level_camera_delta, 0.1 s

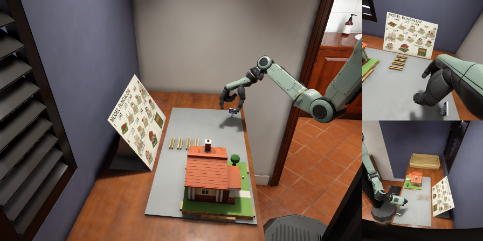R 236 664 1075, -16 92 -35, -94 -4 34, 36, tips 19 19 149, 20 94 150, 8 53 89, -13 49 80. Base. Camera 809, -1 57 82, 100 1 0

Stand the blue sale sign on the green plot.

R519514545495504501501t500500500i500500500m500500500r500500500 B500500500
